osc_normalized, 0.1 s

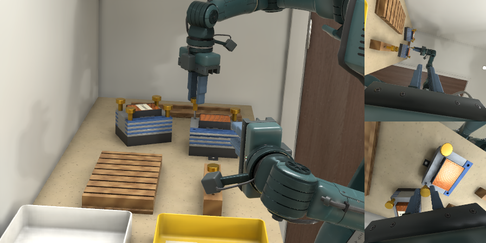R 388 -328 123, 2 -1 -100, -48 88 -2, 24. L 410 212 219, 9 -100 1, 1 1 100, 17. Base. Camera 646 1118 553, -15 -94 -32, -99 14 5

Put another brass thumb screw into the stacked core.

[0.000, 0.000, -0.028, 0.000, 0.000, 0.000, 0.75, 0.000, 0.000, 0.000, 0.000, 0.000, 0.000, 0.69, 0.000, 0.000, 0.000]
